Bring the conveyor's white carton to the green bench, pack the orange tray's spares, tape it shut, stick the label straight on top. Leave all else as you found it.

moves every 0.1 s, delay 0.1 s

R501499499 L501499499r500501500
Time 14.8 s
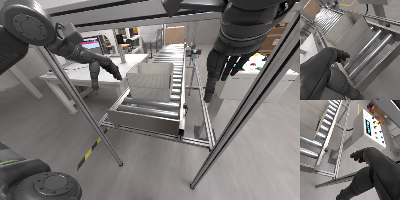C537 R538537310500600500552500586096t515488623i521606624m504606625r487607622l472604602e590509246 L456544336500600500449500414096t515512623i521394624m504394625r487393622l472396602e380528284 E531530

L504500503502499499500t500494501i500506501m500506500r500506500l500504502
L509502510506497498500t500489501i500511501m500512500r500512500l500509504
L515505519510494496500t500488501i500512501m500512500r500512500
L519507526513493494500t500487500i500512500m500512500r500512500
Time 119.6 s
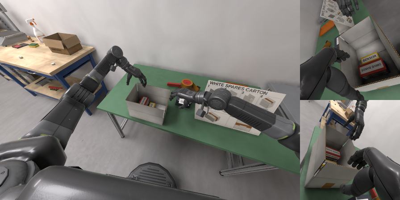C549 R538615343474594523430465563051t515513624i521579625m504579625r488580622l473582611e624577264 L476613383500600500401500513096t515512623i521394624m504394625r487393622l472396602e425578319 E509549

Rt500504500i500495500m500495500r500495500l499508498
Rt500504500i500495500m500495500r500495500
Rt500504500i500495500m500495500r500495500
Rt500504500i500495500m500495500r500495500 L501499499
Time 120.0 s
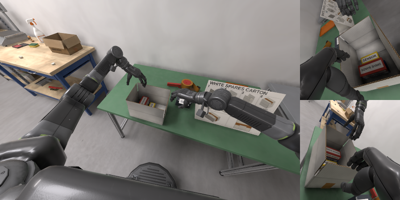C549 R538615343475594523430466563042t515517624i521574625m504574625r488574622l472589609e625577264 L476613383500600500401500513096t515512623i521394624m504394625r487393622l472396602e425578320 E509549

R499499500t500504500i500495500m500495500r500495500 L501498498
Rt500504500i500495500m500495500r500495500 L501498497
Rt500504500i500495500m500495500r500495500 L500498497
Rt500504500i500495500m500495500r500495500
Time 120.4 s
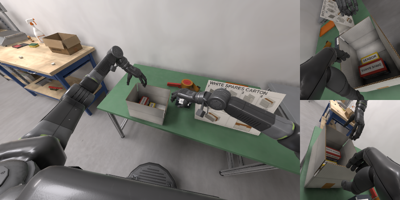C549 R538615344475594523430466563030t515522624i521567626m504567626r488567622l472590609e624577264 L477613382500600500401500513096t515512623i521394624m504394625r487393622l472396602e425578319 E509549

Rt500504500i500494500m500494500r500495500
Rt500504500i500494500m500494500r500495500
Rt500504500i500494500m500494500r500495500
Rt500504500i500494500m500494500r500495500
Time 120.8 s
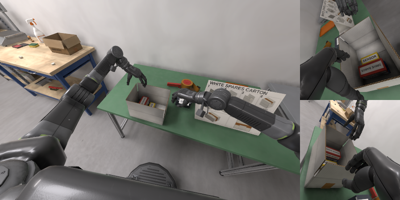C549 R538615344475594523430466563018t515527625i521560626m504559626r488561622l472590609e624577264 L477613382500600500401500513096t515512623i521394624m504394625r487393622l472396602e425578319 E509549

Rt500505500i500494500m500494500r500495500
Rt499504500i500494500m500494500r500495500
Rt499504500i500494500m500495500r500495500
Rt500505500r500495500
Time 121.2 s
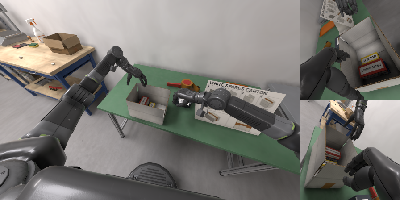C549 R538615344475594523430466563007t515531625i521553626m504553626r488556622l472590609e624577264 L477613382500600500401500513096t515512623i521394624m504394625r487393622l472396602e425578319 E509549

Rt500505500
Rt500505500
Rt500505500
Rt500505500
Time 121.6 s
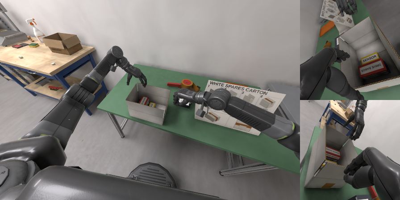C549 R538615344475594523430466563000t515537625i521550626m504551626r488552622l472590609e624577264 L477613382500600500401500513096t515512623i521394624m504394625r487393622l472396602e425578319 E509549

Rt500505500
Rt500505498i500497499m500498499
Rt501513495i499493497m500496498
Rt503522490i499487494m501494496l501499500
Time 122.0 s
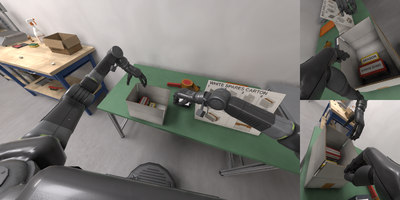C549 R538615344475594523430466563000t515541624i521551626m504550625r488551622l472590609e624577264 L477613382500600500401500513096t515512623i521394624m504394625r487393622l472396602e425578319 E509549

Rt506536479i498479489m501491494l501498500
Rt506534480m501491495l500498501
Rl500498501
Rt506529482
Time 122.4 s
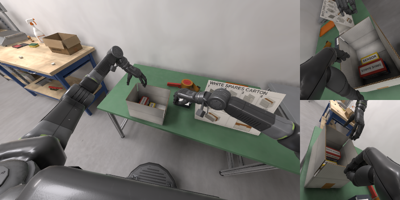C549 R538615344475594523430466563000t513547622i521550625m503548624r488551622l472588609e624577264 L477613382500600500401500513096t515512623i521394624m504394625r487393622l472396602e425578319 E509549

Rl500499500
Rl500501500
hold
hold
hold
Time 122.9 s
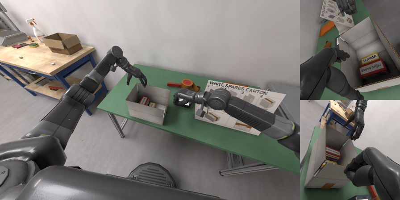C549 R538615344475594523430466563000t513548622i521550625m503549624r488551622l472587610e624577264 L477613382500600500401500513096t515512623i521394624m504394625r487393622l472396602e425578319 E509549

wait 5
R496507499 L500505499
R493516500 L501512499
R490527501 L501520498
R488532502500501500500 L502524498500501500500
R486535502 L503525498
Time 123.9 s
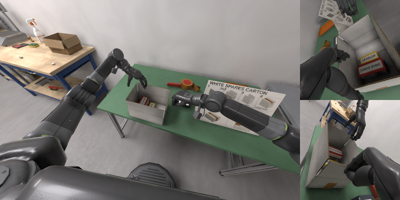C549 R536620344475594523430466563000t513548622i521550625m503549624r488551622l472587610e623580265 L477617382500600500401500513096t515512623i521394624m504394625r487393622l472396602e425580319 E509549

R484533501500501500500 L506524497
R479523504 L515516493501502500500
R472512507 L525509488501504500500
R467507509 L532506484500507500500
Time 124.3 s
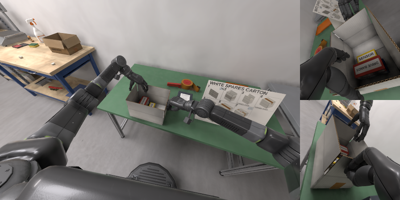C549 R530633345475594523431466564000t513548622i521550625m503549624r488551622l472587610e617589267 L480627381500600500401500514096t515512623i521394624m504394625r487393622l472396602e428584318 E509549

R466510509 L533510484500508500500
R469516508 L532516484500509499500
R475519507i498483491e479514511 L528522486500508499500t502494502
R484518504e485510506 L522528488500507499500t501492503
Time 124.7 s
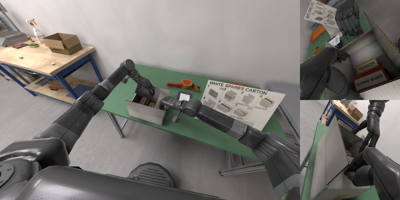C549 R518637349475594523431466564000t512547622i521547624m503549624r488551622l472587610e607595274 L492630376499600501403499524096t514518621i521394624m504394625r487393622l472396602e433587318 E509549

R491513502e491506503 L516531491500505500500t501490503
R497508500 L511529494t501490503
R499502499500501500500 L507524496t501490503
R503488497500504500500 L503514497
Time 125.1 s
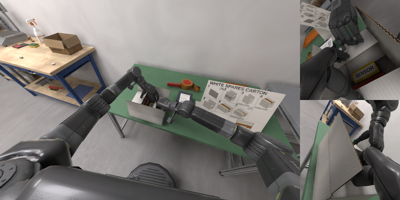C549 R514643351475594523431466564000t513548621i522549625m503549624r488551622l472587610e604598275 L499642373499600501405499531096t515514622i521394624m504395625r487393622l472396602e441591317 E509549

R506471496500508500500 Lt500491503
R511455494501512500500 Lm500498500
R511447492501516500500 Lm500497500
R506450487501518500500
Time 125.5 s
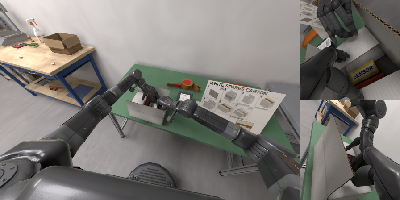C549 R516634349477594525437466570000t513548621i522549625m503549624r488551622l472587610e605599273 L500645372500600501405500531096t515511623i521394624m504395625r487393622l472396602e441591316 E509549

R496460481501520500500 Lt500496501
R488473478503520501500 Lm500497500
R483483476505521502500e472525500 Lt500497501
R479492475506520502500 Lt500498501
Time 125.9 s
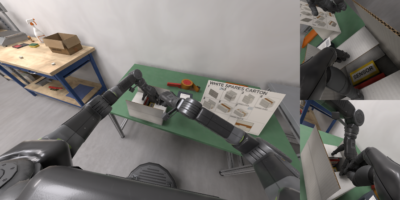C549 R516617344484593533457463583000t513548621i522549625m503549624r488551622l472587610e602603272 L500644373500600501405500531096t515510624i521394624m504395625r487393622l472396602e441591316 E509549

R476495473506520501500
R475499475505520501500 Lt500498500
R475502479506520501500 Lt500499500m499497499
R476509487509519501500
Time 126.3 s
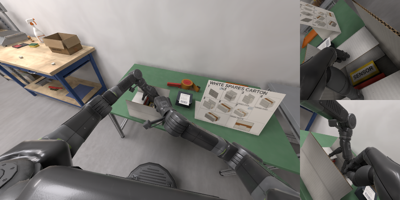C549 R509615335492590543482456588000t513548621i522549625m503549624r488551622l472587610e587614271 L500644372500600501405500531096t515510624i521394624m504394626r487393622l472396602e441591316 E509549

R477516496512516500500e463516493 Lt501499500
R479523504515514499500e469512493 Lm500498500
R481525511515513499500e472509495 Lm500499500
R488519519512510499500e478504499 Lt501498500
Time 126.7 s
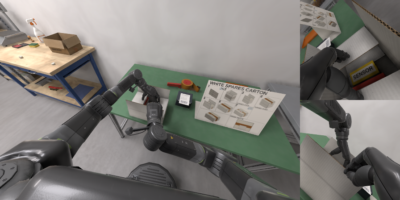C549 R500621334504581559504441581000t513548621i522549625m503549624r488551622l472587610e569622268 L500644373500600501405500531096t515511623i521394624m504393625r487393622l472396602e442591317 E509549

R496511526508506500500e488499505 Lm500499500
R505509530505503500500e498495509 Lt501497500
R509511531
R511518529 Lt501497501m501500501
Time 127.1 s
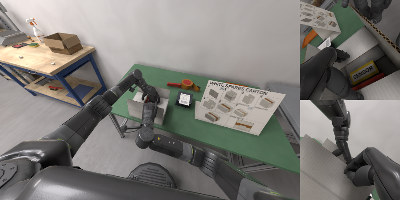C549 R498626343509574566510433573000t513548621i522549625m503549624r488551622l472587610e566622270 L500644373500600501405500531096t515510623i521394624m504392625r487393622l472396602e442591317 E509549

R511525527
R510532523r499501501 L500502499499500500500m501500501
R508535520 Lm501500500
R506533513t507528483e501500500 Lm501500500
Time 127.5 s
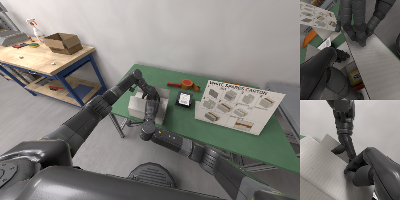C549 R501633354510573567510432573000t513548621i522549625m503549624r488551622l472587610e567621271 L500644373500600501405500531096t515510623i521394624m504393626r487393622l472396602e442591317 E509549

R504528508
R503517503t506527484i497479490m502490496r500496500 Lt501498500m501500500
Rt506523488i497482492m501491497
Rt504518491i497483493m500492497l501502499 Lm501501500
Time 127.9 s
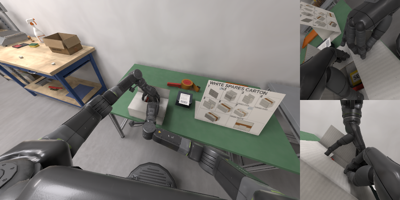C549 R502643358510573567510432573000t514548621i522550625m505549624r487550622l472587610e566621271 L500644373500600500405500531096t516510623i521394624m504393625r487393622l472396602e442591317 E509549

R501505499t503513494i498486494m499493497
Rt504508497i498491497m501494498
Rt503503499i498494498m501496499l500504499
Rt503499501i500495499m500497499 Lm500501500
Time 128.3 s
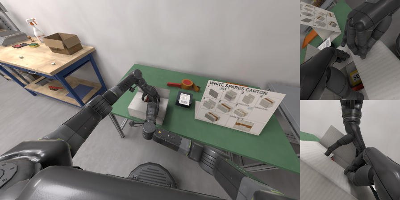C549 R502643358509573568510432572000t513548622i521548625m504550626r488546622l473586610e567621271 L500644373500600500405500531096t516509623i521394624m504393625r487393622l472396602e442591317 E509549

hold
Lt500498501
hold
hold
Lt500498500
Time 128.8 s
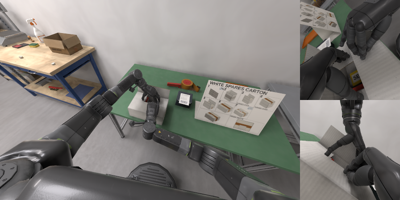C549 R502643358509573568510432572000t513548622i522550625m503550626r487546622l472590609e566621271 L500644373500600500405500531096t516510623i521394624m504394625r487393622l472396602e442591317 E509549

hold
Lm501501501
hold
hold
hold
hold
hold
hold
hold
hold
hold
Lm500501500
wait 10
Lm501501501
hold
hold
L498488500e494494503
L496473501
L495456502t500499501
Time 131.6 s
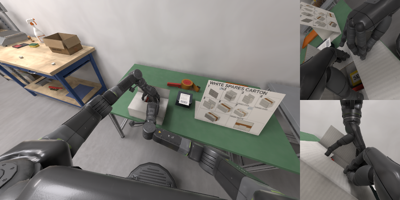C549 R502643358509573568510432572000t513548622i522550625m503550626r487546622l472590609e566621271 L500643372500600500405500531096t515509623i521394624m504394626r487393622l472396602e441591317 E509549

L494447503t500503501
L489445507500499500500t500504500m499499499
L484451512500497499500
L478463519499490497500
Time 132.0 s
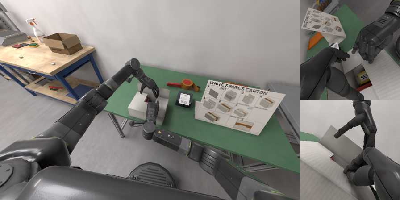C549 R502643358509573568510432572000t513548622i522550625m503550626r487546622l472590609e567621271 L497625374500600500405500531096t515511623i521394624m505394626r487393622l472396602e437584320 E509549

L474476523499484495500
L470487528499481494500
L467492530500481494500
L466495532500481494500
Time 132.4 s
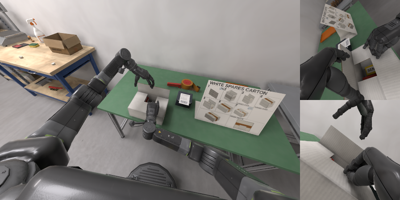C549 R502643358509573568510432572000t513548622i522549625m503550626r487546622l472590609e567621271 L488614383506600500401506514096t515512623i521394624m504393625r487393622l472396602e431580321 E509549

L469499531500480494500
L477511527500480495500
L485523522501481496500
L492533511501485497500
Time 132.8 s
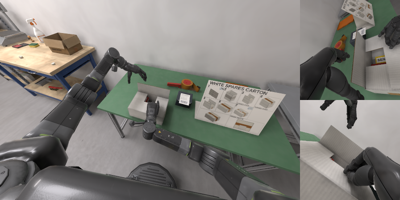C549 R502643358509573568510432572000t513548622i522549625m503550626r487546622l472590609e567621271 L476614395514599502402514487096t515512623i521394624m504393625r487393622l472396602e428578320 E509549

L495534501501489498500e488521488
L494523486
L491512474
L490509467
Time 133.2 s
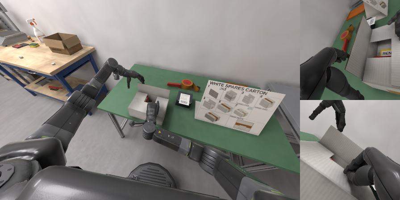C549 R502643358509573567510432572000t513548622i522549625m503550626r487546622l472590609e567621271 L473627396516599505406517471096t515512623i521394624m504393625r487393622l472396602e423586316 E509549

L490515466
L492522469i502503501
L493529472i503505502
L495534477i503506503
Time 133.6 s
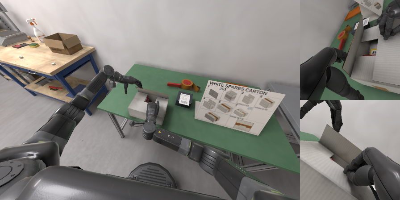C549 R503643358509573568510432572000t513548622i522549625m503550626r487546622l472590609e567621271 L469632384517598506406519471096t515512623i519389622m504393625r487393622l472396602e410596304 E509549

L496537481i504508503
L498534488i504509504
L499529493i502507503
R502505499498500500500 L500518497i502506502
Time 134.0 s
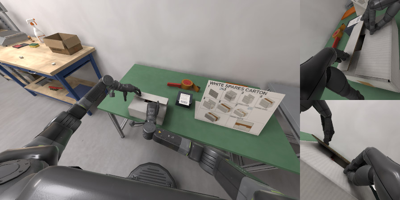C549 R503643358509573568510432572000t513548622i522550625m503550626r487546622l472590609e567621271 L467642378518598506406519471096t515512623i522394624m504393625r487393622l472396602e408600300 E509549

hold
Li500502501m501502501
hold
Li499501500
L501506498i499501500m501503502
Li499501500
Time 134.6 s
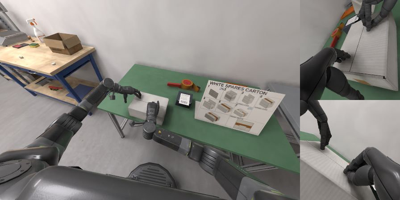C549 R503643358509573567510432573000t513548622i522550625m503550626r487546622l472590609e567621271 L467646378519598507406520471096t515512623i522396625m503392624r487393622l472396602e409601299 E509549

Li499501500
Lm502504501
Li499500500
Lm502505502
hold
Li499500500m502506502
hold
Li500499500
Lm502507502
hold
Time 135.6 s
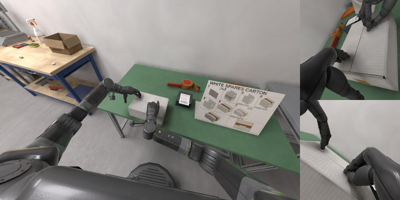C549 R503643358509573567510432573000t513548622i522550625m503550626r487546622l472590609e567621271 L467645378519598507406520471096t515512623i521395624m504392625r487393622l472396602e409601299 E509549

hold
R504490497t502496501i499498499m500500499r500504501 L498491498t500490501i500505501m501509500r500506500l500504502
R508473494t502481503i500514502m500512501r498517503 L494475497i500510501m500513500r500511500l500508504
R513451491t502469503i500531501m500529501r498535502e517494505 L489453497i500507501r500511500e481480504
R518442488499499500500t503465503i501535501m499535500r500534500e523490508 L485441495499499501500t499497500i500506500m500505500r500504500
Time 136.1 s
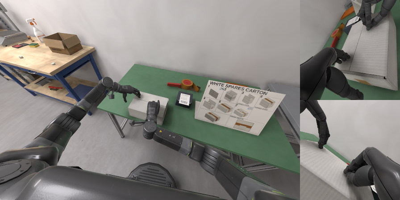C549 R504639357509574567510433573000t513544622i522550625m503552626r487552623l472591609e568620271 L466641377518598506406519471090t516504624i521398625m504399625r488399622l472400605e407600298 E509549

R529445488495491497500t501469499i499524498m501524498r500521498e542482508 L482436491500491500500t499496501i500503501r500502500
R539456489490482494500t500484499i499514498m501513499r501507498e562472505 L480437487502482498500t500499500i500503500m500501500
R549466492486475492500t499494499m501504499r501506498e578460501 L478441483503474498500
R553472492485472492500m500502500r501505499e582448496 L478443480503471497500t500501500
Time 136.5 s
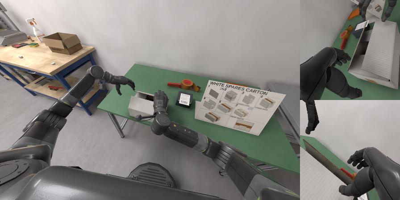C549 R514619353505578562500438578065t516506624i522585626m504586625r486584623l472591609e584614273 L459619374517598508410519461080t515500625i521404626m504404625r488405622l472404606e396591296 E509549

R555475492484472491500e579439490 L478444479503469496500
R553476491485473492500e569432486 L479447480503470496500
R549477493485474493500 L479449481503471496500
R546479493486476494500 L480452483502473496500
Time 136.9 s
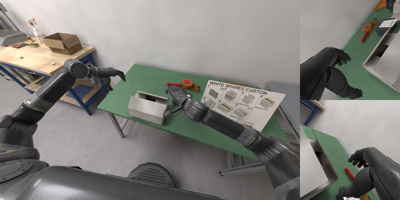C549 R535609349495590543459459582068t515506624i521588626m504588625r487589622l472591609e619585269 L449595367515597521437526427080t515501625i521406625m504405625r488405622l472404606e378579282 E509549

R544480495487478494500 L483458484502476497500
R545480496487478494500e521461485 L486465487502480498500
R545480496487478494500e512477489 L489472490501484498500
R547480495486476493500 L493482494501490498500
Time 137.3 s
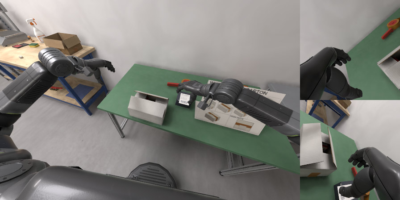C549 R552602346493597524433478571068t515506624i521588626m504588625r487589622l472591609e628569263 L442579362511595528463530412080t515501625i521406625m504405625r488405622l472404606e374571278 E509549

R548479494485474492500 L497492497
R545480495486476493500
R536483495489480495500
R521490496493488497500 L500499500
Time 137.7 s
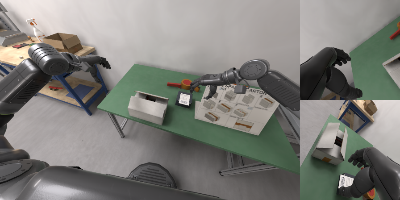C549 R568595344497600507414494550068t515506624i521588626m504588625r487589622l472591609e628565265 L440576361511595530469532410080t515501625i521406625m504405625r488405622l472404606e373570278 E509549

R509495498496495498500
R502499499
hold
hold
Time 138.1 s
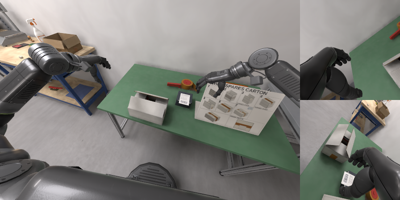C549 R574593342500600500409500541068t515506624i521588626m504588625r487589622l472591609e627563267 L440576361511595530469532410080t515501625i521406625m504405625r488405622l472404606e373571278 E509549

hold
hold
B503499505
B508496514
B514492526
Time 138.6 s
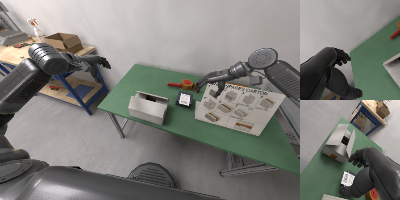C549 R574592343500600500409500541068t515506624i521588626m504588625r487589622l472591609e627563267 L441576361511595530469532411080t515501625i521406625m504405625r488405622l472404606e373571279 E509549

B519489536
B525486546
B530484556
B534482564
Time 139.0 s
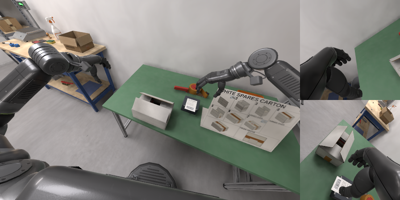C549 R574592343500600500409500541068t515506624i521588626m504588625r487589622l472591609e627563264 L441576361511595530469532411080t515501625i521406625m504405625r488405622l472404606e373571280 E509549

B538481571
B542479576
B543478578
B545478581
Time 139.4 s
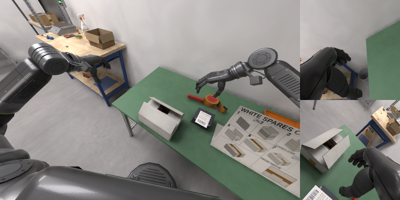C549 R574592343500600500409500541068t515506624i521588626m504588625r487589622l472591609e626563262 L440576361511595530469532411080t515501625i521406625m504405625r488405622l472404606e373571280 E509549

B545478582
B544479580
B542479578
B540480574
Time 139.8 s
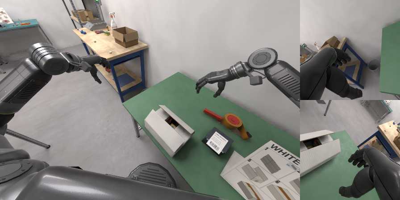C549 R574593343500600500409500541068t515506624i521588626m504588625r487589622l472591609e625563261 L440576361511595530469531410080t515501625i521406625m504405625r488405622l472404606e372571279 E509549

B536481567
B533483560
B528486551
B523488542
